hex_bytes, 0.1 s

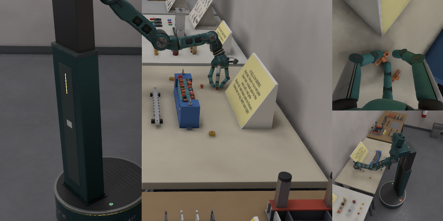R 285 831 2015, -11 86 -50, -93 -26 -25, 25, tips 0 -21 153, 18 10 153, -18 10 152. Base. Camera 856, 1 44 90, 100 -3 0

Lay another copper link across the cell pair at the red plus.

7FA7F980E800800800E6C8008138007F37FA80080D7F97FB800800800
